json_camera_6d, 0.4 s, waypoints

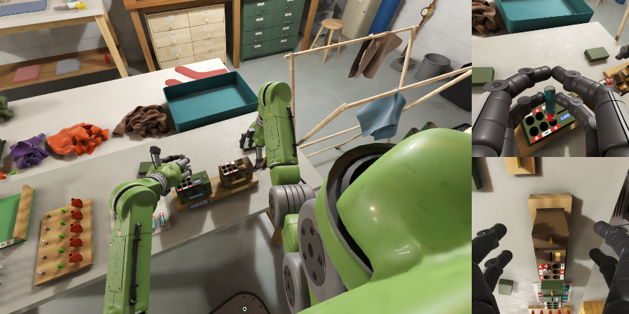R 62 -4 805, -19 67 72, 39 73 -57, 100, tips 18 -58 147, 18 58 147, -18 58 146, -18 -58 146. L -180 18 707, 15 -31 94, 98 -5 -18, 0, tips 18 8 145, 18 -6 144, -18 -13 146, -18 13 146. Base. Camera 1623, 0 -62 -78
{"right": {"position": [0.062, -0.004, 0.805], "rotation": [0.902, -0.169, 0.396, 0.386, 0.725, -0.570], "gripper": 0.100, "thumb": [0.018, -0.058, 0.147], "index": [0.018, 0.058, 0.147], "middle": [-0.018, 0.058, 0.146], "ring": [-0.018, -0.058, 0.146]}, "left": {"position": [-0.180, 0.018, 0.707], "rotation": [-0.106, -0.948, -0.301, 0.982, -0.053, -0.179], "gripper": 0.000, "thumb": [0.018, 0.008, 0.145], "index": [0.018, -0.006, 0.144], "middle": [-0.018, -0.013, 0.146], "ring": [-0.018, 0.013, 0.146]}, "base": [0.000, 0.000, 0.000]}

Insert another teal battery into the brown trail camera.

{"right": {"position": [0.062, -0.005, 0.805], "rotation": [0.903, -0.171, 0.394, 0.386, 0.726, -0.570], "gripper": 0.099, "thumb": [0.018, -0.058, 0.147], "index": [0.018, 0.057, 0.147], "middle": [-0.018, 0.058, 0.147], "ring": [-0.018, -0.058, 0.146]}, "left": {"position": [-0.070, 0.010, 0.713], "rotation": [-0.028, -0.743, -0.669, 0.943, 0.202, -0.265], "gripper": 0.000, "thumb": [0.018, 0.007, 0.145], "index": [0.018, -0.005, 0.143], "middle": [-0.018, -0.005, 0.144], "ring": [-0.018, 0.006, 0.144]}, "base": [0.000, 0.000, 0.000]}
